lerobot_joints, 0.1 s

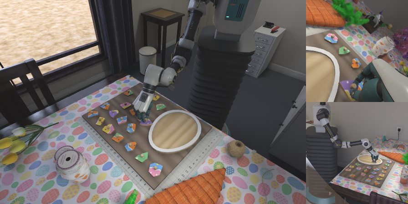R joints 26 7 78 0 -67 12, 584 -305 94, 0 1 -100, 98 -22 0, 1, tips 15 35 124, 16 58 126, 6 44 69, -10 41 61, -21 40 56. Torso joints 395. Base. Camera 1112 -89 723, -70 -24 -67, -32 95 0
{"j1.pos": 25.8, "j2.pos": 7.3, "j3.pos": 78.4, "j4.pos": -0.3, "j5.pos": -67.1, "j6.pos": 12.0, "grip.pos": 1, "thumb_x.pos": 15.0, "thumb_y.pos": 34.5, "thumb_z.pos": 124.4, "index_x.pos": 15.7, "index_y.pos": 57.7, "index_z.pos": 126.1, "middle_x.pos": 6.3, "middle_y.pos": 43.7, "middle_z.pos": 69.2, "ring_x.pos": -9.8, "ring_y.pos": 41.1, "ring_z.pos": 61.4, "little_x.pos": -21.4, "little_y.pos": 39.5, "little_z.pos": 55.7, "t1.pos": 394.9, "forward.pos": 0.0, "left.pos": 0.0, "turn_left.pos": 0.0}

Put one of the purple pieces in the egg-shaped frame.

{"j1.pos": 32.0, "j2.pos": -1.5, "j3.pos": 67.7, "j4.pos": -14.3, "j5.pos": -63.9, "j6.pos": 21.4, "grip.pos": 0, "thumb_x.pos": 15.8, "thumb_y.pos": 39.1, "thumb_z.pos": 123.4, "index_x.pos": 16.2, "index_y.pos": 53.0, "index_z.pos": 124.8, "middle_x.pos": 6.2, "middle_y.pos": 43.7, "middle_z.pos": 69.1, "ring_x.pos": -10.0, "ring_y.pos": 40.5, "ring_z.pos": 62.1, "little_x.pos": -20.6, "little_y.pos": 39.4, "little_z.pos": 56.4, "t1.pos": 395.0, "forward.pos": 0.1, "left.pos": -0.2, "turn_left.pos": 0.0}
